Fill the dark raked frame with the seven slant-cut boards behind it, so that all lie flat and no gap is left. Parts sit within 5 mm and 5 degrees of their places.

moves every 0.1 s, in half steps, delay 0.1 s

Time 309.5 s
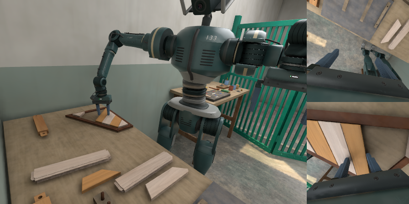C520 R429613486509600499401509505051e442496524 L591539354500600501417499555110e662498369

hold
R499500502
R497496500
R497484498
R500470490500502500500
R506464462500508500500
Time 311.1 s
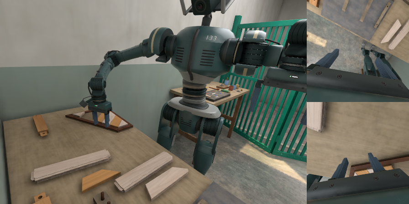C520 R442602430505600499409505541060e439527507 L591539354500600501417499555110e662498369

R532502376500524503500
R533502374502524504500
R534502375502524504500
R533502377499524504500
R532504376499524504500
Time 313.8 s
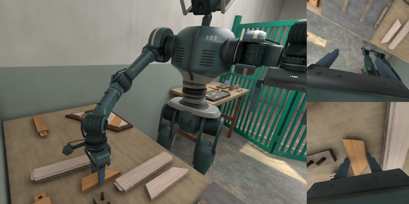C520 R459616363500600499436501577052e465546437 L591539354500600501417499555110e662498369

hold
R500502500500500500493
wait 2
R500486500e489492504
R499468502
R491446516500498500500
R482438537500494500500
R466452572499486502500
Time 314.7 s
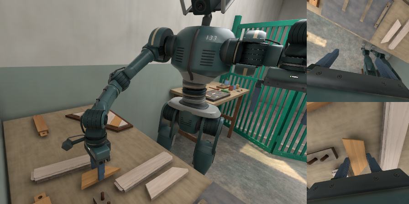C520 R458610364500600499436501577051e462544440 L591540354500600501417499555110e662498369

R455474599500480503500
R447490616502478501500
R446496617502478501500
R445498619502478501500e450478615
R447498616502478501500
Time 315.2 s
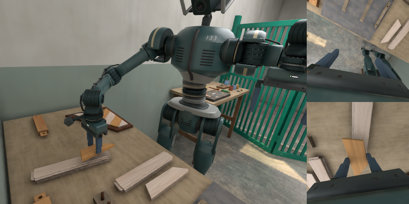C520 R447602389498600499424499565051e447544466 L591539354500600501417499555110e662498369

R447498616502478501500
R446500614500478503500
R444500616502476504500
R446500614502476504500
R447500616502478501500
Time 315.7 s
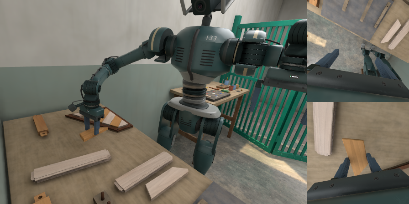C520 R433602420496600499412497548051e439534495 L591539354500600501417499555110e662498369

R446500617502478501500
R446500614503478502500
R446500614503478502500
R446502617502478504500
R447504616502478504500
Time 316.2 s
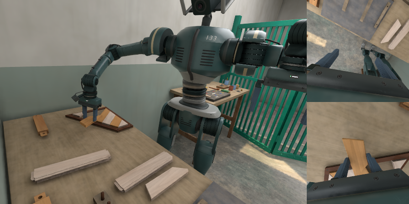C520 R420603450494600499404494529051e439514516 L591539354500600501417499555110e662498369

R448506614503478502500
R447508613503478502500
R456508597502482501500
R465506576502486501500
R476506552502490501500
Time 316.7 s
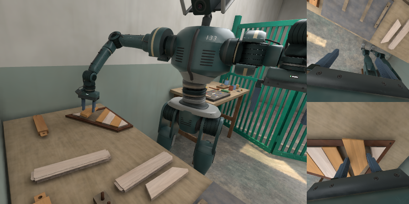C520 R407605479491600499401491511051e442497524 L591539354500600501417499555110e662498369

R485506533502494501500
R494504518502496501500
R498504506
hold
hold
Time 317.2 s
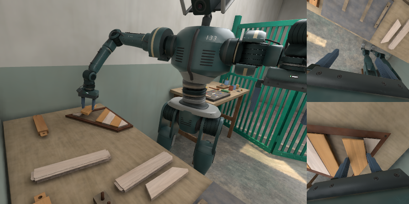C520 R403606487490600499401490505051e442495524 L591539354500600501417499555110e662498369

hold
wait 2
R501510498
R501520498
R500526500
R500526500
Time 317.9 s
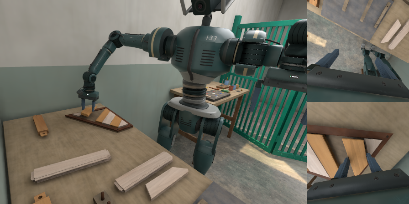C520 R404609487490600499401490505051e442497524 L591539354500600501417499555110e662498369

R500524500
R500518500
R496510499
R491504498
R491500498
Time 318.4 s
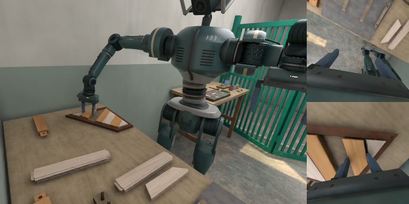C520 R403614487490600500401490505051e441501523 L591539354500600501417499555110e662498369

R493500500498500499510
R496500499500500500508
R498498499500500500500
hold
hold
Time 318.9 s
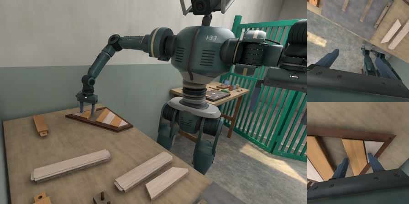C520 R402613487491600499401491505059e441502523 L591539354500600501417499555110e662498369

R497500500
R494500501
R493500500
R494500501
hold
hold
